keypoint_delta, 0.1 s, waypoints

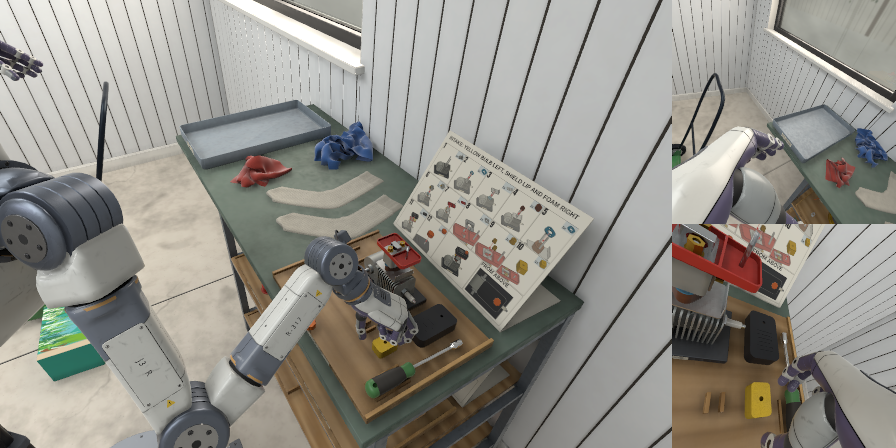R 88 661 470, -4 100 -8, 100 4 -3, 57, tips 15 11 124, 24 83 125, 6 83 125, -10 40 66, -21 40 59. L -706 302 927, 76 64 8, 19 -11 -98, 96, tips 15 12 123, 21 -106 124, 4 -106 125, -13 -107 122, -28 -104 102. Camera 739, 0 63 78, 100 0 0

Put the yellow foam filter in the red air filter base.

R503510501517502480502498552t500500500i500500500m500499500r500501500l500500500 L501500500501500501500500501
